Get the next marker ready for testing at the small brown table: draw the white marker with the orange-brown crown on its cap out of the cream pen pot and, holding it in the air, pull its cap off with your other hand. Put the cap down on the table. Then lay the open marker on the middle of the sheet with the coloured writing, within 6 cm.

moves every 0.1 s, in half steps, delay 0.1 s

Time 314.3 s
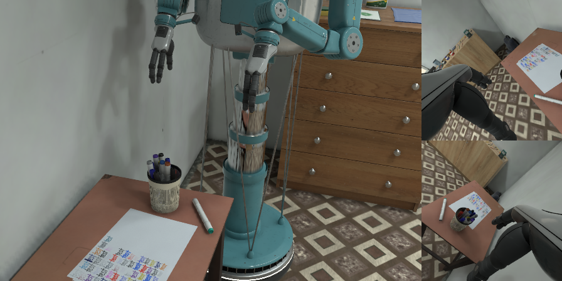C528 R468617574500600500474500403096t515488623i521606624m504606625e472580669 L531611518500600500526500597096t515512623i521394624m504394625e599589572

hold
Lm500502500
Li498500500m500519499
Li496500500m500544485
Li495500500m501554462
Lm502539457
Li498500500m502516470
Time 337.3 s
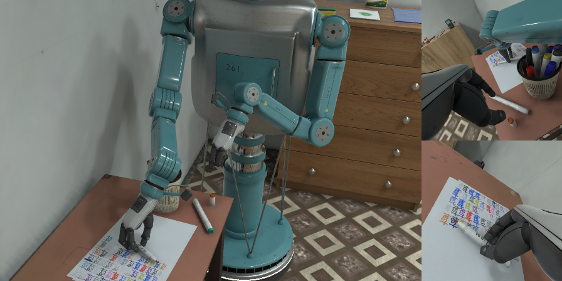C528 R461699474500600500430500429010t515533624i521557625m504558625e470639564 L508667525477597507526500597020t515477625i515429626m507456574e588656564

hold
Rt500506498i500496498m500498499
Rt500499500i500499500m500499500
Ri500501500m500501500
Rt500499500i500502500m500502500
Rt500499500i500502500m500503500
Rt500498500i500503500m500503500
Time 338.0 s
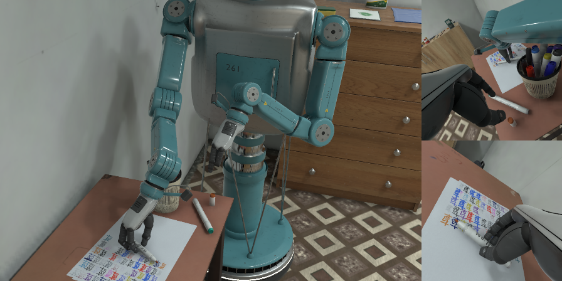C528 R461699474500600500430500429014t515530624i521560625m504560625e470639564 L508667525477597507526500597020t515477625i515429626m507456574e588656564

Rt500492500i500510500m500509500
Ri500510500m500509500
Rt500496500
Rt500499500
hold
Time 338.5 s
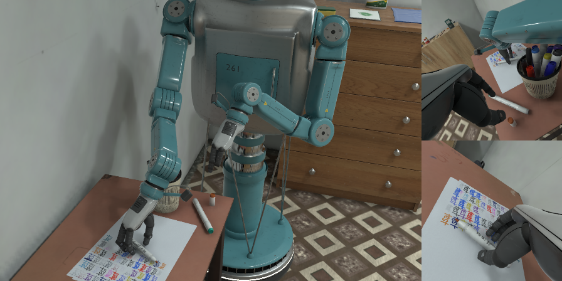C528 R461699474500600500430500429031t515523624i521570625m504570625e470639564 L508667525477597507526500597020t515477625i515429626m507456574e588656564

hold
hold
R500498500
hold
R500498500
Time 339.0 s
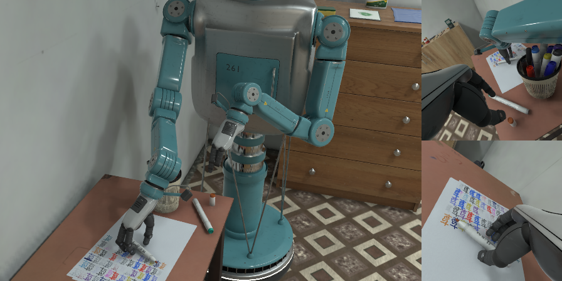C528 R461699474500600500430500429032t515523624i521570625m504570625e470639564 L508667525477597507526500597020t515477625i515429626m507456574e588656564

R500494500
R500486500
R499468502
R500444500
R500416500
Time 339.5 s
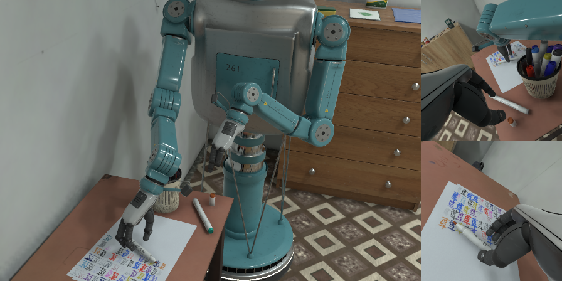C528 R461694474500600500430500429032t515523624i521570625m504570625e470639564 L508667525477597507526500597020t515477625i515429626m507456574e588656564

R500392500e484490492
R500392500e471480486
R500412500e473478483
R500446500e485484486
R500476500
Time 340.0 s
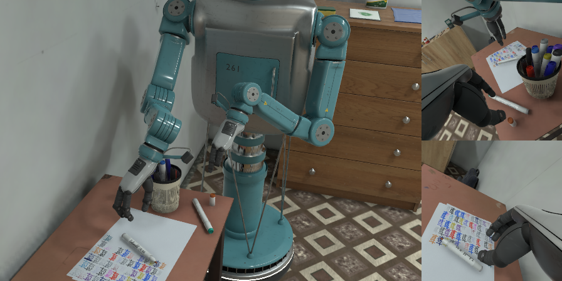C528 R461670474500600499430500429032t515523624i521570625m504570625e465637563 L508667525477597507526500597020t515477625i515429626m507456574e588656564

hold
hold
hold
hold
hold
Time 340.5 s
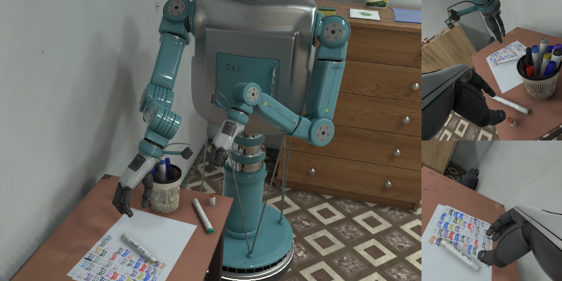C528 R461669474500600500430500429032t515523624i521570625m504570625e464636562 L508667525477597507526500597020t515477625i515429626m507456574e588656564

hold
hold
hold
hold
hold
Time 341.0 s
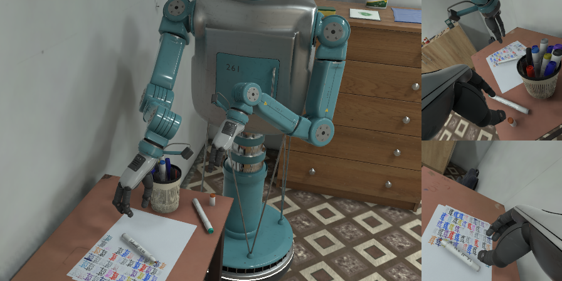C528 R461669474500600500430500429032t515523624i521570625m504570625e464636562 L508667525477597507526500597020t515477625i515429626m507456574e588656564

done
